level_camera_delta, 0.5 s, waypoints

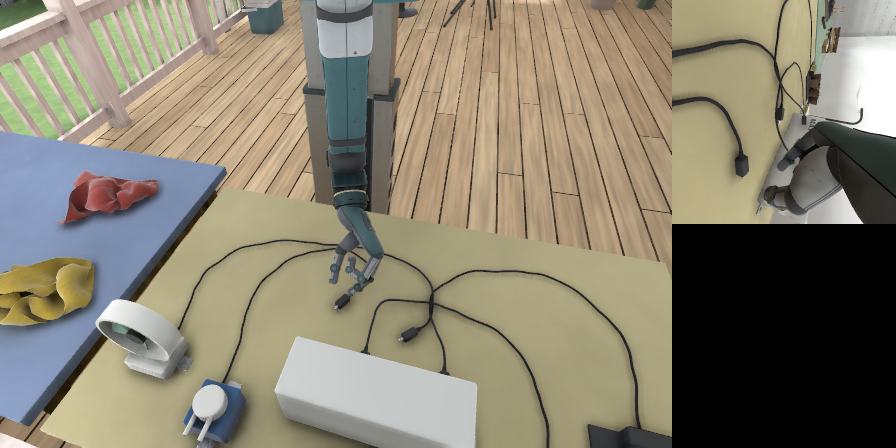R -12 579 412, -51 64 -57, 77 5 -63, 13, tips 15 27 124, 16 67 125, 6 43 74. Camera 646, -3 72 70, 100 5 0

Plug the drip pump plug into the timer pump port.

R497510503498501499503t500497500i500502500m500500500
